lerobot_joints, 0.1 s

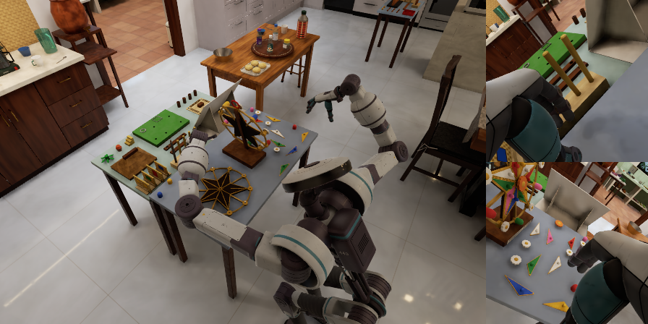R joints -8 71 89 117 91 -98 8, 442 -627 1090, 0 0 -100, 100 0 0, 119, tips 21 -14 152, 30 130 154, 6 130 155. L joints 122 12 -82 67 57 -65 44, 969 -120 866, 4 0 -100, -96 27 -3, 42, tips 22 -27 153, 34 -89 154, 9 -89 155. Torso joints 277. Base. Camera -61 690 2085, 44 -54 -71, -79 -62 -2
{"right_j1.pos": -7.8, "right_j2.pos": 71.1, "right_j3.pos": 89.5, "right_j4.pos": 117.2, "right_j5.pos": 91.1, "right_j6.pos": -98.3, "right_j7.pos": 8.4, "right_grip.pos": 100, "right_thumb_x.pos": 21.3, "right_thumb_y.pos": -13.5, "right_thumb_z.pos": 151.9, "right_index_x.pos": 30.0, "right_index_y.pos": 129.6, "right_index_z.pos": 153.6, "right_middle_x.pos": 5.7, "right_middle_y.pos": 130.2, "right_middle_z.pos": 154.5, "left_j1.pos": 121.8, "left_j2.pos": 11.6, "left_j3.pos": -82.1, "left_j4.pos": 67.3, "left_j5.pos": 56.9, "left_j6.pos": -65.4, "left_j7.pos": 44.0, "left_grip.pos": 35, "left_thumb_x.pos": 21.7, "left_thumb_y.pos": -26.9, "left_thumb_z.pos": 153.4, "left_index_x.pos": 33.6, "left_index_y.pos": -89.1, "left_index_z.pos": 154.5, "left_middle_x.pos": 8.9, "left_middle_y.pos": -89.5, "left_middle_z.pos": 154.5, "t1.pos": 276.9, "forward.pos": 0.0, "left.pos": 0.0, "turn_left.pos": 0.0}

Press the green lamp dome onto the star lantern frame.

{"right_j1.pos": -7.8, "right_j2.pos": 71.2, "right_j3.pos": 89.5, "right_j4.pos": 117.2, "right_j5.pos": 91.1, "right_j6.pos": -98.3, "right_j7.pos": 8.5, "right_grip.pos": 100, "right_thumb_x.pos": 21.2, "right_thumb_y.pos": -13.5, "right_thumb_z.pos": 151.9, "right_index_x.pos": 30.0, "right_index_y.pos": 129.5, "right_index_z.pos": 153.6, "right_middle_x.pos": 5.7, "right_middle_y.pos": 130.2, "right_middle_z.pos": 154.5, "left_j1.pos": 121.2, "left_j2.pos": 15.6, "left_j3.pos": -81.3, "left_j4.pos": 72.2, "left_j5.pos": 56.8, "left_j6.pos": -65.8, "left_j7.pos": 44.2, "left_grip.pos": 35, "left_thumb_x.pos": 21.8, "left_thumb_y.pos": -26.5, "left_thumb_z.pos": 153.4, "left_index_x.pos": 33.6, "left_index_y.pos": -89.3, "left_index_z.pos": 154.8, "left_middle_x.pos": 8.8, "left_middle_y.pos": -89.5, "left_middle_z.pos": 155.0, "t1.pos": 276.9, "forward.pos": -0.2, "left.pos": -0.2, "turn_left.pos": 0.0}
